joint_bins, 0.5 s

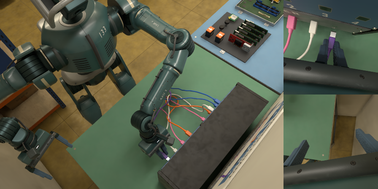R joints 141 99 -122 134 -89 77 -167, 372 -328 1031, 47 22 -85, 44 -90 0, 110. L joints 100 5 -110 80 77 -70 87, 561 -13 921, 43 7 -90, 14 -99 0, 13. Torso joints 370. Base. Camera 737 -155 1807, -43 23 -87, 60 79 -9

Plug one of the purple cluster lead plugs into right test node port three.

128 128 128 128 128 128 128 255 126 126 128 117 130 130 119 0 128 128 128 128
